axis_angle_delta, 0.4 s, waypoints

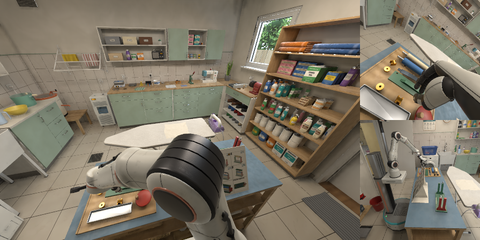R 468 388 142, -4 0 -100, 100 1 -4, 10, tips 21 50 177, 34 83 178, 9 80 178, -14 57 94, -30 55 85. Base. Camera 29 139 816, 83 -18 -53, -21 -98 0

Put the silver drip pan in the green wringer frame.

position: -0.1 0.0 0.1; gripper: 0.5; thumb: 0.0 0.1 0.0; index: 0.0 -0.1 0.0; middle: 0.0 0.2 0.0; ring: 0.0 0.0 0.0; little: 0.1 0.0 0.0
base: 0.0 0.0 0.0
